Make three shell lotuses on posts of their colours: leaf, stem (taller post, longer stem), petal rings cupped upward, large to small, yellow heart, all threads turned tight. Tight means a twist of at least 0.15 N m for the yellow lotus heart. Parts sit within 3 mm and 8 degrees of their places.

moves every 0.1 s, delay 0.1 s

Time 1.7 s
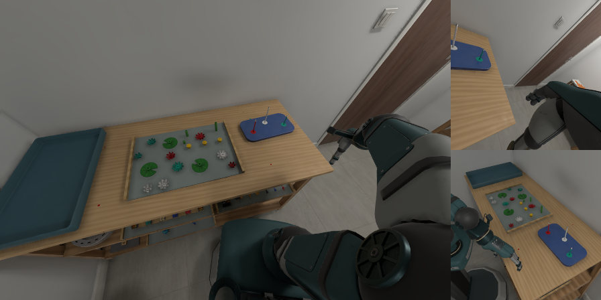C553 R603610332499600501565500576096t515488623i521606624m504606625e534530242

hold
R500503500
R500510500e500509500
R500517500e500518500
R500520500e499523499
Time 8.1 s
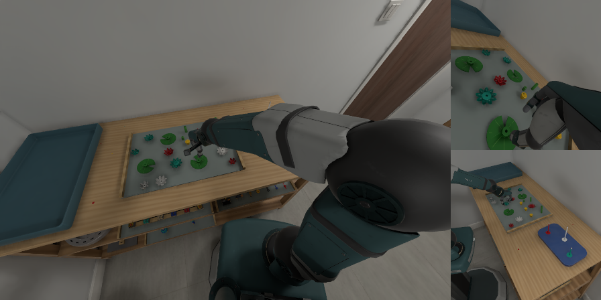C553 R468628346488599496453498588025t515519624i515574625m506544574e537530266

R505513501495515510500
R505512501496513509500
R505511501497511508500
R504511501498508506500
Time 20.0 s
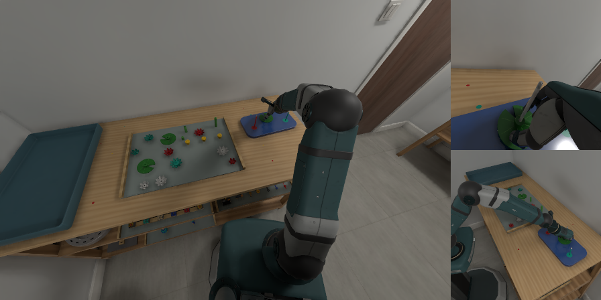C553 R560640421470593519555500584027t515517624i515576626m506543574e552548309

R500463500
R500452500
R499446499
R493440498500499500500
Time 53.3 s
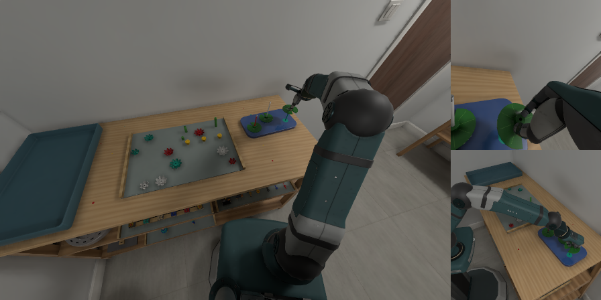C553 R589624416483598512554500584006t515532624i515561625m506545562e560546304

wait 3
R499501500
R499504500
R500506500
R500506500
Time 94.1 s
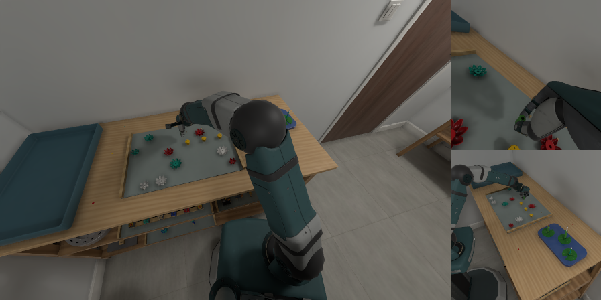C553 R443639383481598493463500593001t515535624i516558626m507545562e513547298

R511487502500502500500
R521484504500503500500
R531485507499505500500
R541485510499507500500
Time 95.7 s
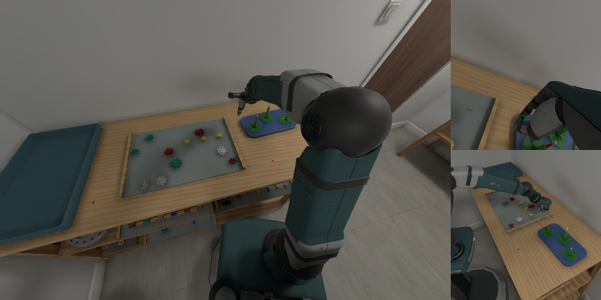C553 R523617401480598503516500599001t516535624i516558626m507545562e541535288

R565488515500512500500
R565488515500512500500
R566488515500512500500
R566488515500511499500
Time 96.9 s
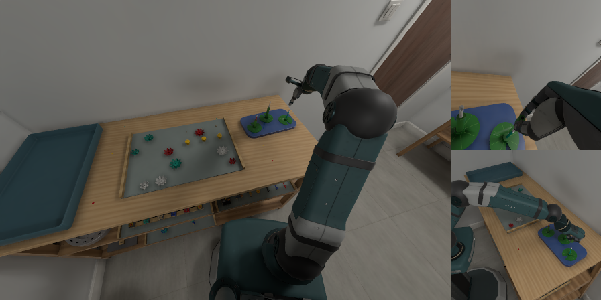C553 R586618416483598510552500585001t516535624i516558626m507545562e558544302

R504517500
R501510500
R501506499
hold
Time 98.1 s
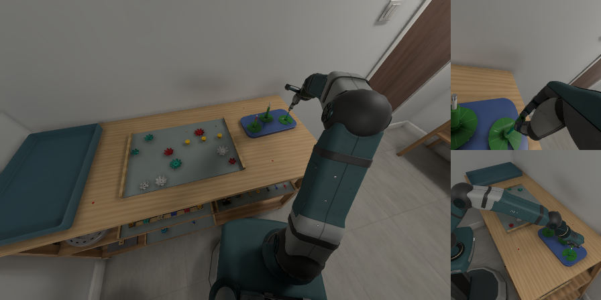C553 R588624416483598510553500585001t515536624i516558626m507545562e560546304

R500505500
R500506499
R500506499
R500506500
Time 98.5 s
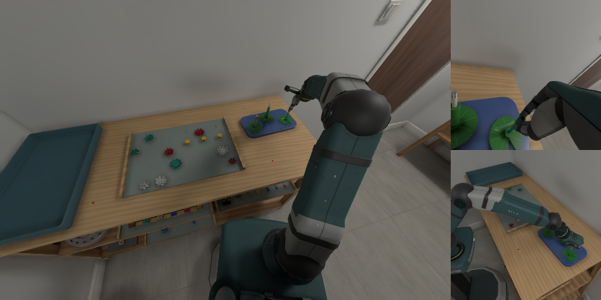C553 R588627416483598510553500585001t515536624i516558626m507545562e560546305

R500506500
R500506500
R500506500
hold
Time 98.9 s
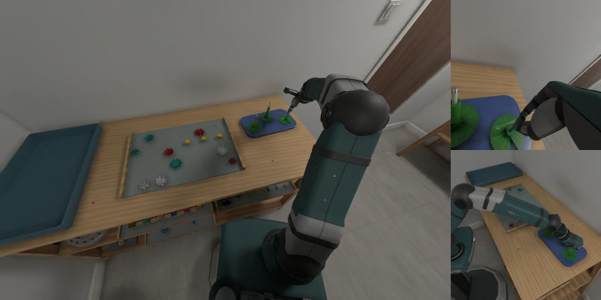C553 R588629416483598510553500585001t515536624i516558626m507545562e560547305

hold
hold
R500505500
R500510500t503513496
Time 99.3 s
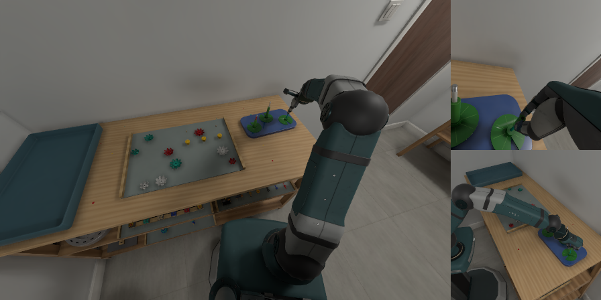C553 R588630416483598510553500585001t515535624i516558626m507545562e560547306

R500515500
R500516500
R500516500
R500514500
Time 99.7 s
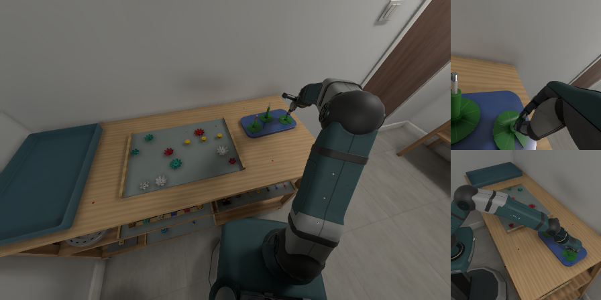C553 R588636416483598510553500585001t516535624i516558626m507545562e561549308

R500510500
R500505500
R500502500
hold
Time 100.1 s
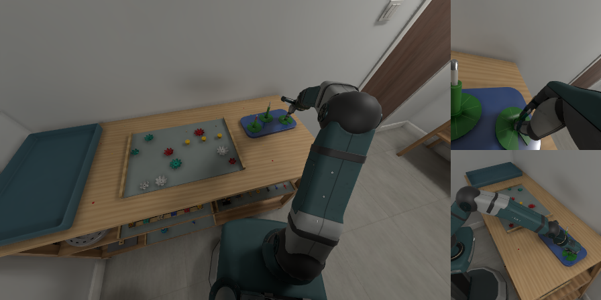C553 R588639416483598510553500585001t516535624i516558626m507545562e561550309

hold
Rt501512496i501490496
Rt500499500i499505501m500500502
Rt500482503i499522503
Rt499467502i498534501m500500506
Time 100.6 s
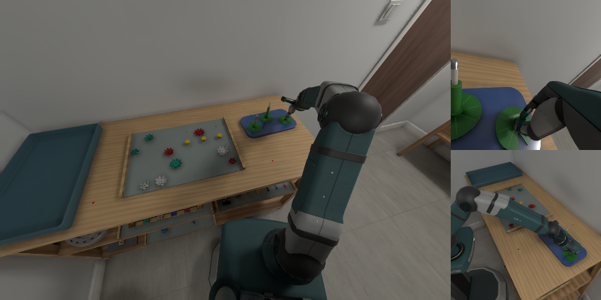C553 R588639416483598510553500585009t516531625i515565627m507545564e561550308

Rt500460499i499534499m499499506
Rt500471497i501527496m499500506
Rt500482496m500500506
Ri501507498m500499505
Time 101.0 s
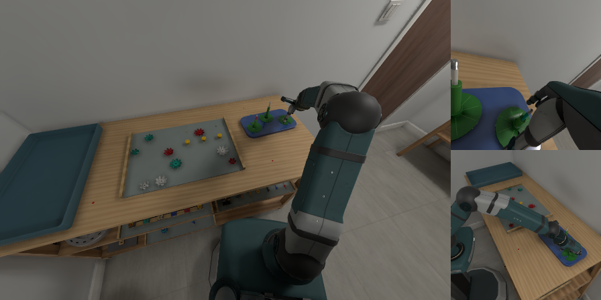C553 R588639416483598510553500585067t515492624i515603625m506544572e561550309

Rm500499503
hold
R500496500t500511501i500488501
R500488500i500488501
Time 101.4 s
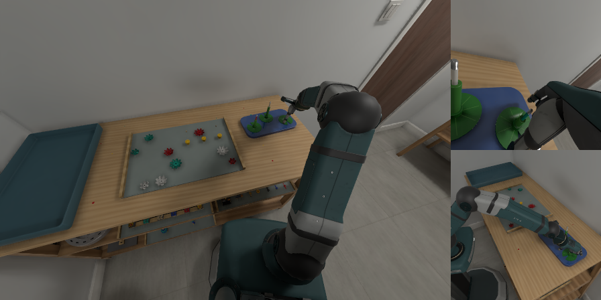C553 R588639416483598510553500585067t515490624i515602625m506543574e561549308

R500478499t500513500i500488499
R499469499t500510495i500488488
R493462496500499500500t500511489i500488484
R485457491500498500500t500511485i500496492
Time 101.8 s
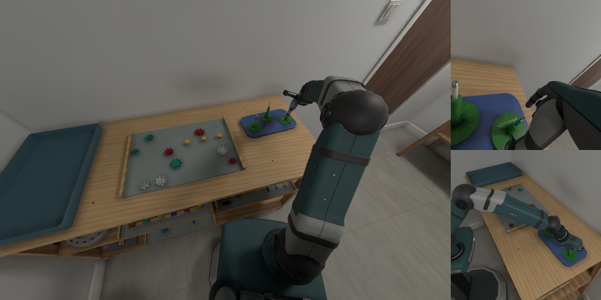C553 R587629416483598510553500585043t515506622i515583619m506543574e560547306

R473461484500496500500t500506492i500500498
R460472476500493500500t500503498i501496497m500500499
R450486471499491499500t500501497i500498496m500501500
R446498469499489498500t500503498i500499501m500500499
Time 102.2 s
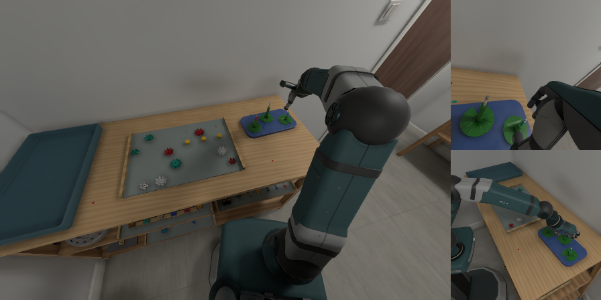C553 R575615408483598510546499589032t516514612i516579611m506543574e555540296

R445506469498488498500t500506497i500497502m500500497
R444510468498487498500t500499499i500500499m500500501
R443510468498485497500m500500501
R443509468499484497500m500500502
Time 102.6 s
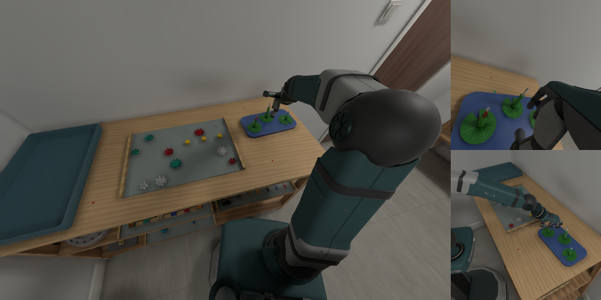C553 R551618394486599505527499596030t516516608i516578610m506544574e547533281

R443509469499484497500
R442509468499483497500
R442510468499483497500
R442510468499483497500
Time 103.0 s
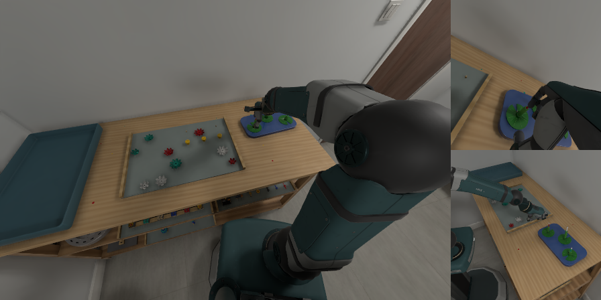C553 R529622380490600502504499600032t516514608i515579609m506544574e543530272

R442511468499482498500
R442514468499482498500
R447520470499484498500
R455527475500487499500
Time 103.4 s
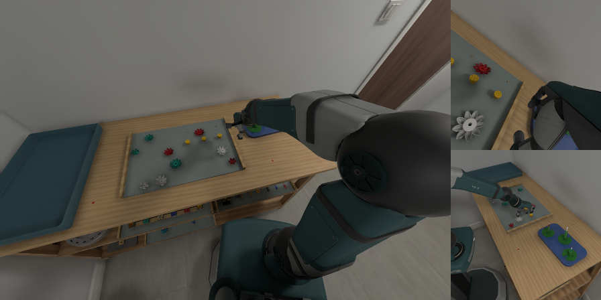C553 R508627368494600499480500598032t516514608i515579609m506544574e541530268

R466531482500491500500
R477531488500495501500
R486527493500497501500
R493520496
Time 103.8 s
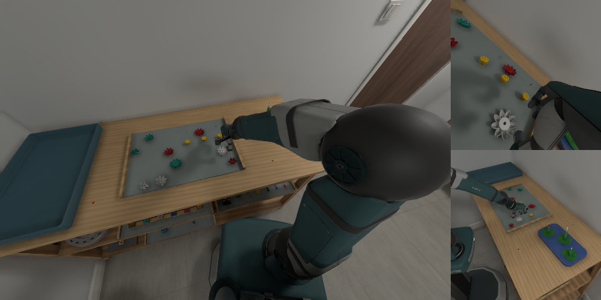C553 R499638363494600499472500596032t516514608i515579609m506544574e539531272

R497513498
R498507499
R499504500
hold
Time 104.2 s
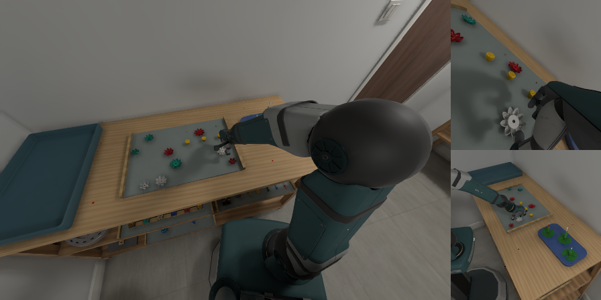C553 R497643362494600499471500596032t516514608i515579609m506544574e537532276

hold
hold
R500506500
R499513499
R499516499
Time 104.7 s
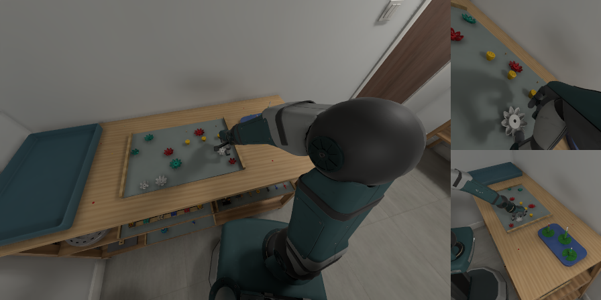C553 R497645362494600499471499596032t516514608i515579609m506544574e536532277

R500514500
R500510500
R500507500
R500504500
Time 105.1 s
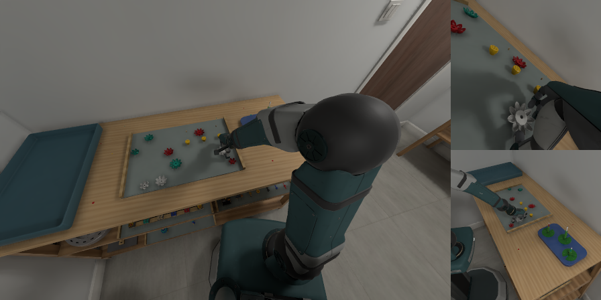C553 R497650362494600499471500596032t516514608i515579609m506544574e535533281

hold
R500500500
hold
Rt501504498i501495498
Rt501505498
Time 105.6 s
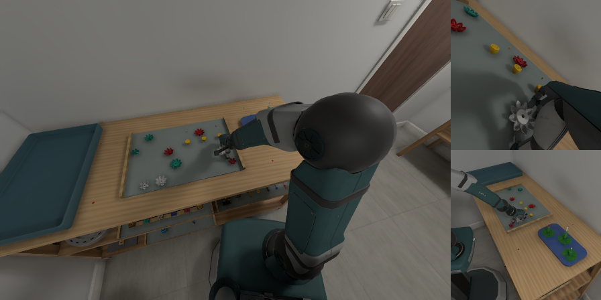C553 R497651362494600499471500596031t516515608i516578609m506544574e534533281

hold
Rt500501500i501495500
Rt499502499i500498499
Rt500504499i500496499m500500497
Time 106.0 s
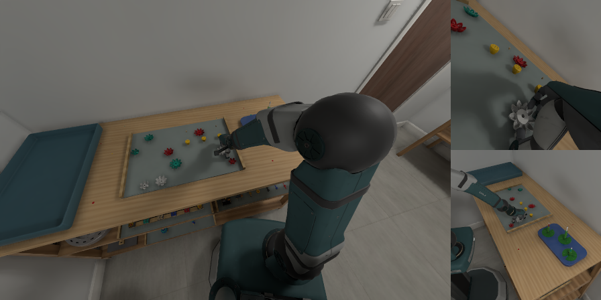C553 R497650362494600499471499596026t516517607i517574608m506544574e534533281

Rt500507498i500495498
Rm500500497
Ri501494498m500500497
Rm500500497
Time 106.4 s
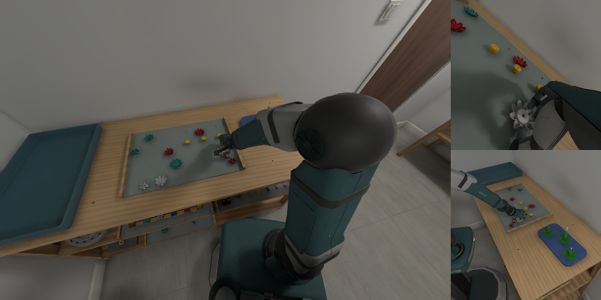C553 R497651362494600499471499596025t516519606i516575608m506544571e534533281

Rm500500497
R500498500
R500495500m500500497
R500490500
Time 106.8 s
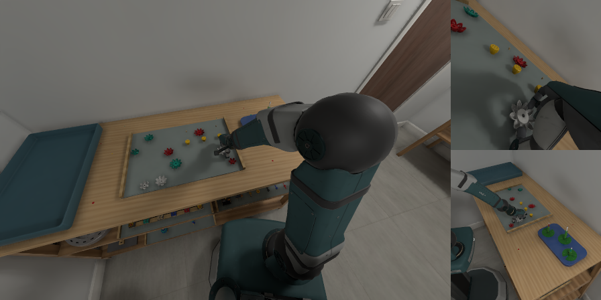C553 R497650362494600499471500596025t516520606i516575608m506544568e534533281

R500486500t501505499m500500497
R500484500
R500486500m500501498
R500491500
